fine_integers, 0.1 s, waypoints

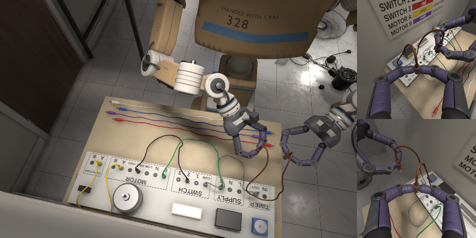R 499 51 262, 49 67 -56, 80 -59 0, 7, tips 0 -12 130, 0 11 131. L 500 129 264, 57 -60 -56, -71 -70 1, 7, tips 0 13 130, 0 -11 131. Base. Camera 743 -112 890, -44 -12 -89, -20 98 -4
49878,5051,26185,-21855,-11009,-11650,702,0,-1241,12983,0,1121,13086,49965,12859,26367,22961,-9542,12089,693,0,1298,12980,0,-1056,13113,0,0,0

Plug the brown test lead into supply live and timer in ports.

56601,4841,30208,-21939,-11068,-11552,0,0,-41,12283,0,-879,11686,56708,12785,30327,22982,-9525,12059,0,0,95,12280,0,844,11813,4,34,4
